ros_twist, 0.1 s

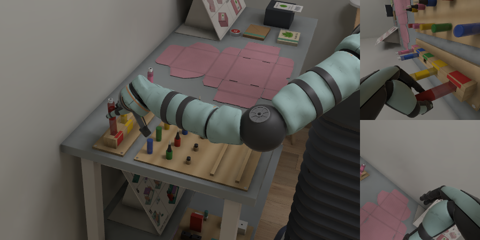R 419 -156 423, 0 0 -100, 100 0 0, 81, tips 13 -10 103, 18 89 104, 3 90 105. L 613 393 93, 73 15 -66, -15 99 5, 8, tips 13 -24 104, 13 -52 106, 5 -37 57. Base. Camera -19 1213 765, 39 -73 -56, -87 -50 5

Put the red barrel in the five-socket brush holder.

right_twist: {linear: {x: 0.000, y: 0.000, z: 0.000}, angular: {x: 0.00, y: 0.00, z: 0.00}}
right_gripper: {position: 0.081}
right_thumb: {thumb_x: 0.000, thumb_y: 0.000, thumb_z: 0.000}
right_index: {index_x: 0.000, index_y: 0.000, index_z: 0.000}
right_middle: {middle_x: 0.000, middle_y: 0.000, middle_z: 0.000}
left_twist: {linear: {x: -0.018, y: 0.012, z: -0.040}, angular: {x: -0.13, y: -0.30, z: -0.01}}
left_gripper: {position: 0.000}
left_thumb: {thumb_x: 0.000, thumb_y: 0.000, thumb_z: 0.000}
left_index: {index_x: 0.000, index_y: 0.000, index_z: 0.000}
left_middle: {middle_x: 0.000, middle_y: 0.000, middle_z: 0.000}
cmd_vel: {linear: {x: 0.000, y: 0.000}, angular: {z: 0.00}}
